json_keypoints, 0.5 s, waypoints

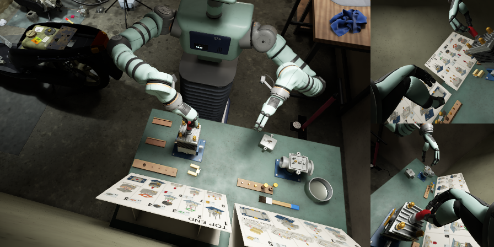R 569 9 260, 0 0 -100, 26 97 0, 6, tips 12 30 104, 20 49 105, 4 49 105. L 508 260 242, 41 -13 -90, -86 26 -43, 37, tips 12 -14 105, 17 -64 105, 4 -64 106. Base. Camera 933 93 969, -45 -12 -89, -24 97 -1
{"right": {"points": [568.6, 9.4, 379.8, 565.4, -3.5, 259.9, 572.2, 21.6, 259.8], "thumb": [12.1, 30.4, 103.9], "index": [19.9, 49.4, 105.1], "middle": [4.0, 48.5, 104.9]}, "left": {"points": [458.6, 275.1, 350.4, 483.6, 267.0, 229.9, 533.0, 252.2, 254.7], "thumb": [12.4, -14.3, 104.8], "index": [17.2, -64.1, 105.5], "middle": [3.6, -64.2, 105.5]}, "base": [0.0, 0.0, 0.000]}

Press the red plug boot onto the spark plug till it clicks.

{"right": {"points": [568.6, 9.8, 380.1, 564.6, -5.8, 260.1, 572.7, 24.6, 260.0], "thumb": [11.7, 27.2, 104.4], "index": [19.9, 52.8, 105.3], "middle": [3.8, 50.9, 104.8]}, "left": {"points": [458.7, 275.2, 349.8, 483.7, 267.2, 229.3, 533.0, 252.4, 254.0], "thumb": [12.3, -14.3, 104.8], "index": [17.2, -64.2, 105.4], "middle": [3.6, -64.3, 105.5]}}
